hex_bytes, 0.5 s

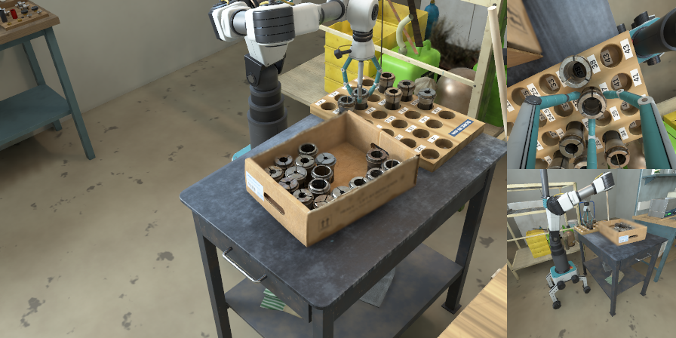R 280 915 1503, 2 100 2, 21 -2 98, 50, tips 0 -31 198, 28 16 199, -27 17 199. Base. Camera 1771, -5 62 78, 100 8 0

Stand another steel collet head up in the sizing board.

7F77EF62281680F81CAC880072182692D8A684C6EA89B84B800800800
